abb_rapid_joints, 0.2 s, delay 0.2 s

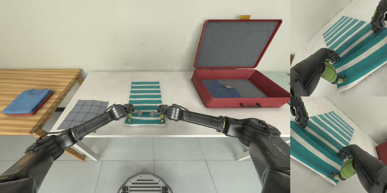R joints 56 38 -85 103 24 -63 75, 497 -104 21, 2 7 -100, 100 9 3, 63, tips 15 8 124, 21 86 125, 4 86 126, -13 87 122, -28 88 109. L joints 40 32 -62 102 19 -69 58, 503 95 22, 3 -6 -100, -99 10 -3, 62, tips 15 -8 124, 21 -85 125, 4 -85 125, -12 -86 122, -27 -88 109. Torso joints 416. Base. Head 0 46. Camera 103 0 626, 69 0 -72, 0 -100 0
T_ROB_R: MoveAbsJ [55.9,37.8,-84.7,103.4,23.8,-62.8,74.7], vmax, fine, tool0;
T_ROB_R: g_MoveTo 62.9;
T_ROB_R: Set_thumb [15.3,7.8,124.4];
T_ROB_R: Set_index [21.0,85.5,125.4];
T_ROB_R: Set_middle [3.8,85.9,125.7];
T_ROB_R: Set_ring [-12.6,86.6,121.7];
T_ROB_R: Set_little [-27.9,87.7,109.4];
T_ROB_L: MoveAbsJ [39.7,32.0,-62.4,101.9,18.9,-68.6,58.1], vmax, fine, tool0;
T_ROB_L: g_MoveTo 62.1;
T_ROB_L: Set_thumb [14.8,-8.0,124.3];
T_ROB_L: Set_index [20.9,-85.0,125.5];
T_ROB_L: Set_middle [4.0,-85.4,125.3];
T_ROB_L: Set_ring [-12.4,-86.2,121.8];
T_ROB_L: Set_little [-27.4,-88.4,109.1];
Set_torso [415.7];
Set_base [0.0,0.0,0.0];
Set_head [0.0,45.9];

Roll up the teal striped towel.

T_ROB_R: MoveAbsJ [55.1,38.0,-84.7,104.3,22.3,-63.4,76.0], vmax, fine, tool0;
T_ROB_R: g_MoveTo 50.9;
T_ROB_R: Set_thumb [15.3,11.1,124.6];
T_ROB_R: Set_index [21.0,83.3,125.4];
T_ROB_R: Set_middle [3.8,84.2,125.4];
T_ROB_R: Set_ring [-12.6,79.6,121.7];
T_ROB_R: Set_little [-27.9,81.7,109.4];
T_ROB_L: MoveAbsJ [39.2,32.2,-62.4,102.7,18.5,-68.9,58.5], vmax, fine, tool0;
T_ROB_L: g_MoveTo 46.9;
T_ROB_L: Set_thumb [15.9,-20.7,124.4];
T_ROB_L: Set_index [20.9,-79.0,125.5];
T_ROB_L: Set_middle [4.0,-81.9,125.3];
T_ROB_L: Set_ring [-12.4,-79.1,121.8];
T_ROB_L: Set_little [-27.3,-81.2,109.2];
Set_head [0.0,45.8];
